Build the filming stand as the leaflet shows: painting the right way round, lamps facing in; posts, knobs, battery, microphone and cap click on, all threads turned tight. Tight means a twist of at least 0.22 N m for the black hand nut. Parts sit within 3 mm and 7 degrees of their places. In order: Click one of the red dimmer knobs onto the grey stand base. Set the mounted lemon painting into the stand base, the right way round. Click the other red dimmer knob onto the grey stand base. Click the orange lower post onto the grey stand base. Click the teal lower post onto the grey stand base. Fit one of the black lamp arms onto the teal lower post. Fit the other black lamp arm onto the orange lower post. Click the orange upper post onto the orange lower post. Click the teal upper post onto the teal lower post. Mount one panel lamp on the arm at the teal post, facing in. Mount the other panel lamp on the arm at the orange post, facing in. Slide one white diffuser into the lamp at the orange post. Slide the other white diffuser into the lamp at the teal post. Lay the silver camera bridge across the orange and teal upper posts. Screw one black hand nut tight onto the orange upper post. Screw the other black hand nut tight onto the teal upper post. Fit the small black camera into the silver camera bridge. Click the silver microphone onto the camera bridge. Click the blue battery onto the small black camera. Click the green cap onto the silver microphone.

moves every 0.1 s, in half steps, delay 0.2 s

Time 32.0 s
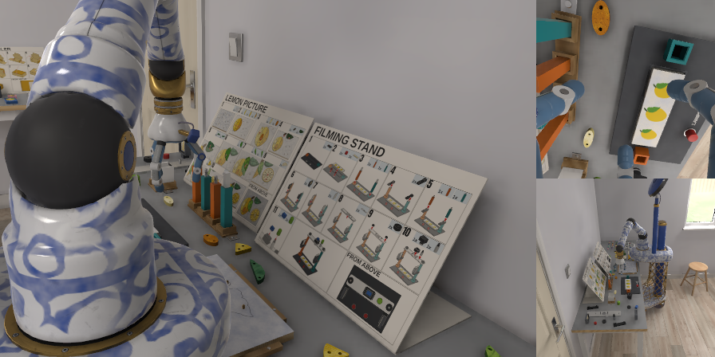C520 R450584484501600501403501475089t500447647i546526647m454526646e459478416

hold
B500501500
B500503500
B499505500
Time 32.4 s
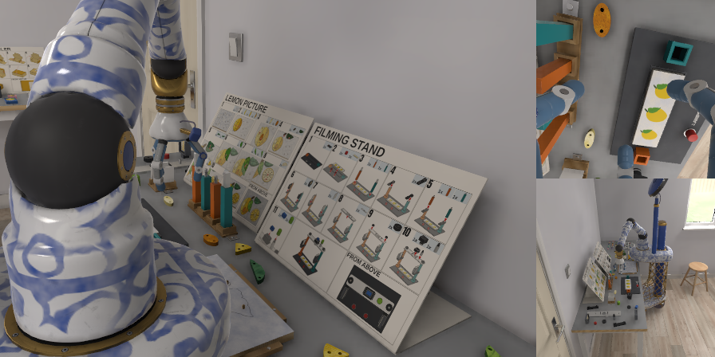C520 R450584484500600500403501475089t500447647i546526647m454526646e459478416

B499507500
B499510500
B499513500
B498516500
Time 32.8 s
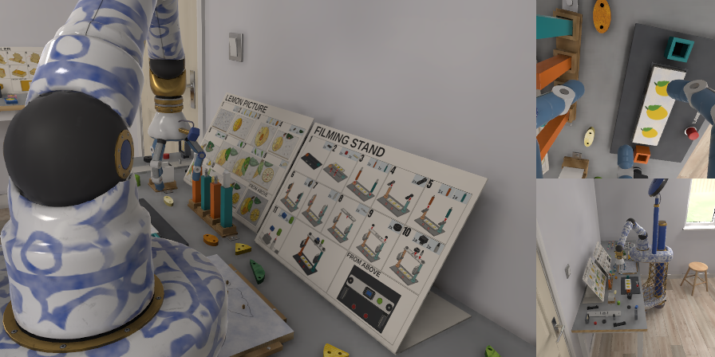C520 R449584485501600500403501475089t500447647i546526647m454526646e457478418

B498518500
B497520500
B497522500
B497525500
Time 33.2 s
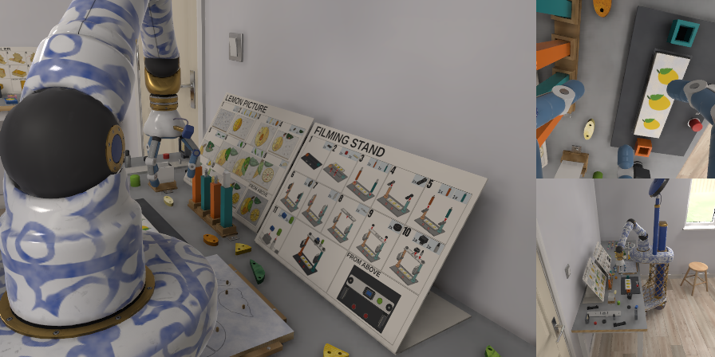C520 R444584491501600500403501475089t500447647i546526647m454526646e452478424

B497527500
B497529500
B496531500
B496533500
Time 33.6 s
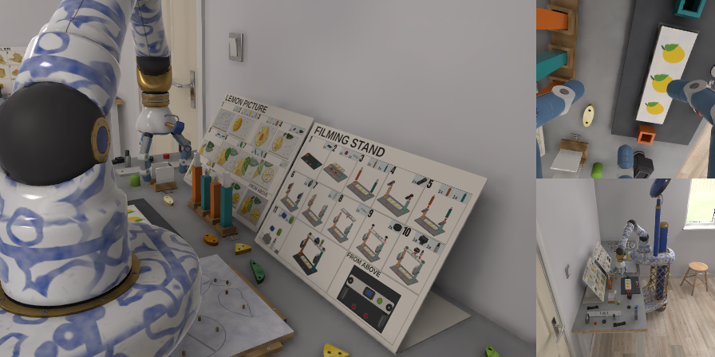C520 R438584499500600500403501475089t500447647i546526647m454526646e445478433

B496535500
B496537500
B495538500
B495539500
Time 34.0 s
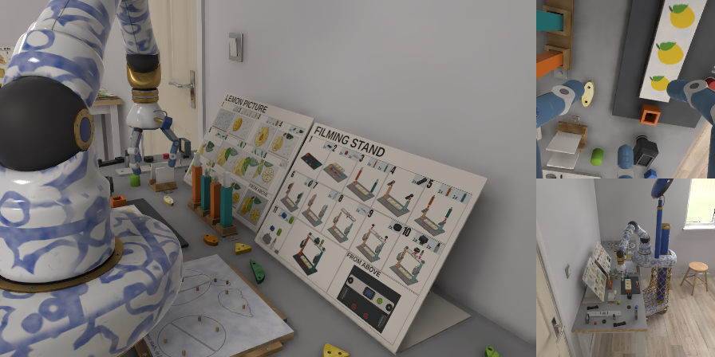C520 R429584511500600500403501475089t500447647i546526647m454526646e436478444

B495541501
B495543501
B495543500
B495544500
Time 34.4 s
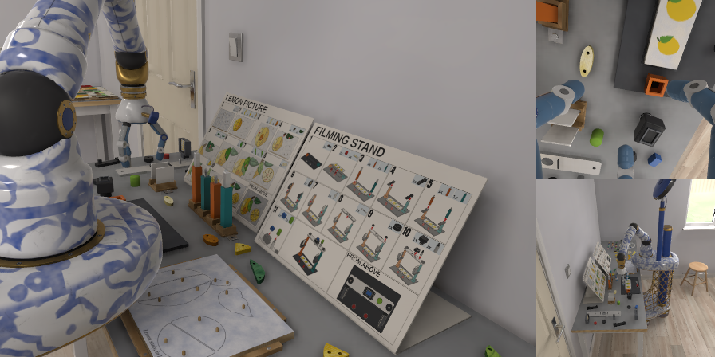C520 R418584524500600500403501475089t500447647i546526647m454526646e425478458

B495545500
B494547500
B494547500
B494548500
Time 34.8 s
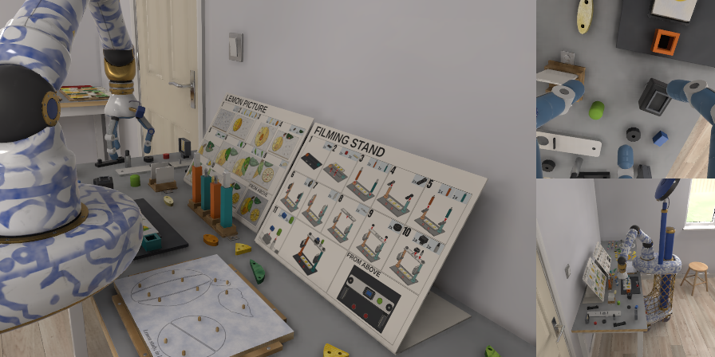C520 R406584539501600500403501475089t500447647i546526647m454526646e413478473

B495547500
B495548500
B494549500
B494548500
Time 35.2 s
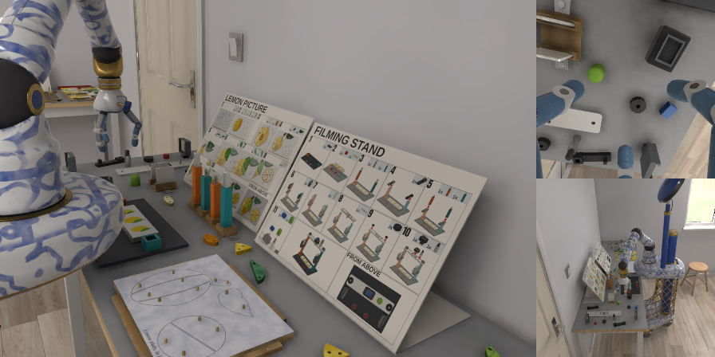C520 R393584555501600500403501475089t500447647i546526647m454526646e400478489

B494548500
B494548500
B494548500
B495547501
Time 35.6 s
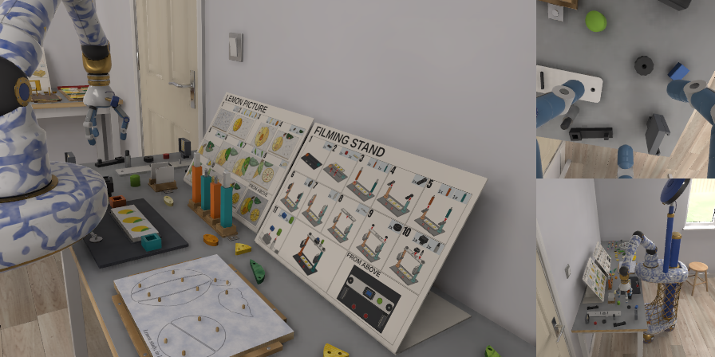C520 R380584571500600500403501475089t500447647i546526647m454526646e387478505

B495545501
B495545500
B494544500
R500500500 B495543500
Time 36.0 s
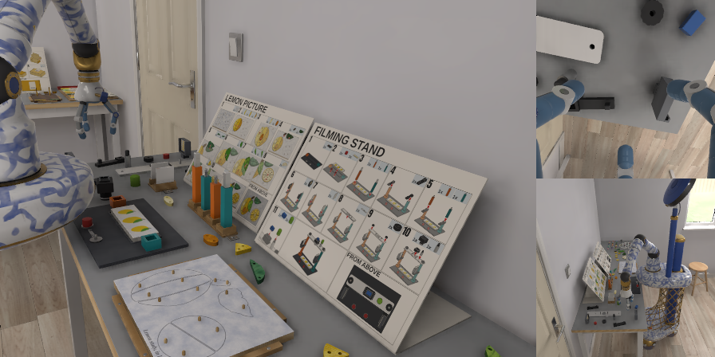C520 R367584586501600500403501475089t500447647i546526647m454526646e375478521

B495542500
B495540500
B495540500
B496538500
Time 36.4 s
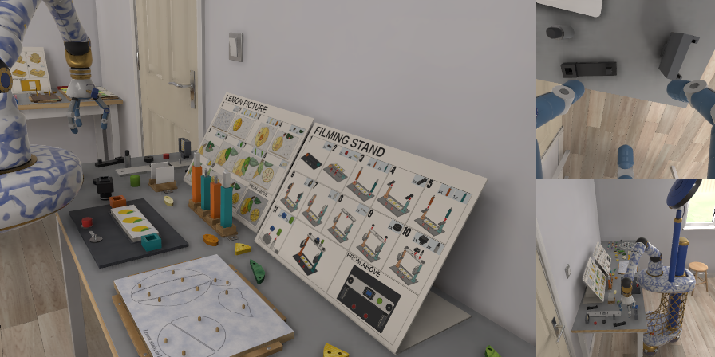C520 R356584601500600500403501475089t500447647i546526647m454526646e363478534

B496536500
B496533500
B496532500
B496530500
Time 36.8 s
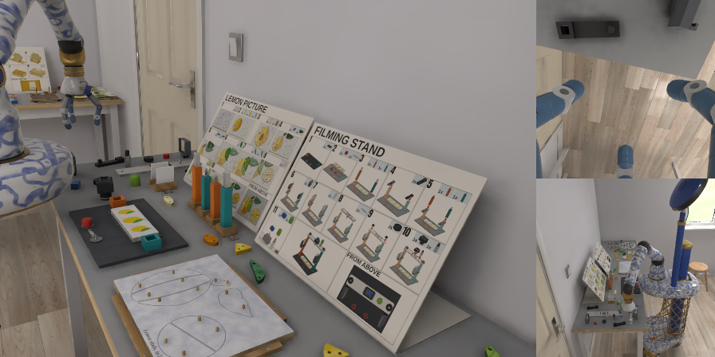C520 R346584613501600500403501475089t500447647i546526647m454526646e354478547

B497528500
B497526500
B497524500
B497521500
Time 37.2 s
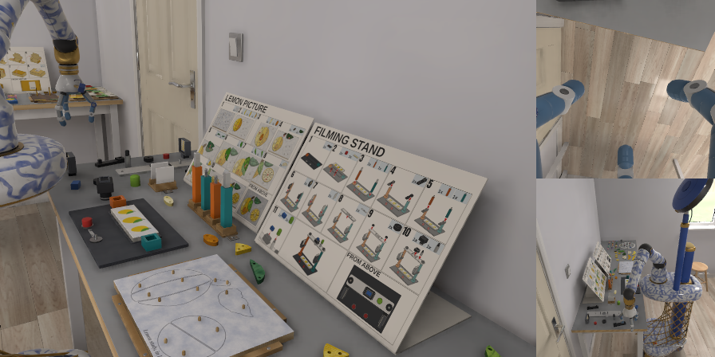C520 R338584623501600500403501475089t500447647i546526647m454526646e346478556

B498519500
B498517500
B498515500
B499512500
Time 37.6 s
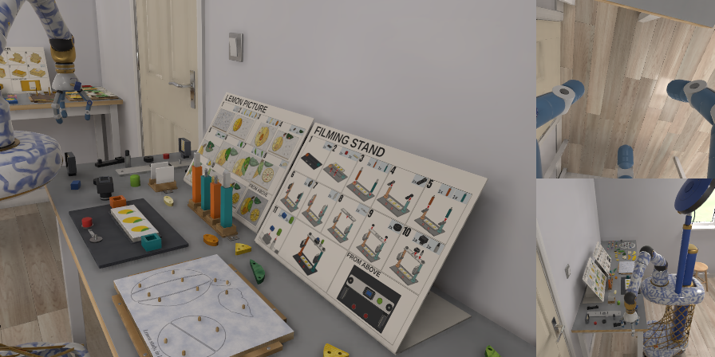C520 R332584630501600500403501475089t500447647i546526647m454526646e340478563

B499509500
B499507500
hold
B500502500
